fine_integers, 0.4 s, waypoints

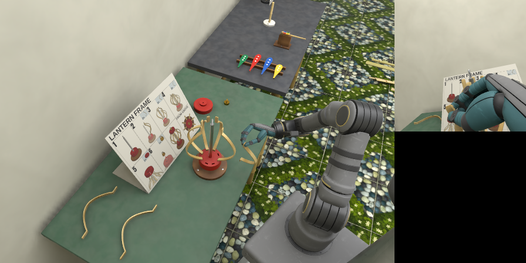R 388 -57 246, 3 93 -37, 93 10 34, 0, tips 14 34 103, 19 46 105, 6 43 105. Base. Camera 49 503 1066, 46 -44 -77, -69 -72 0
38820,-5652,24631,-12573,-17854,-12443,0,1385,3413,10344,1902,4560,10491,596,4339,10459,0,0,0

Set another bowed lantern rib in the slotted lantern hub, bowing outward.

40118,-2132,27895,-14264,-14234,-13725,0,1688,6091,8855,1695,3250,9876,339,2962,9594,-7,6,0
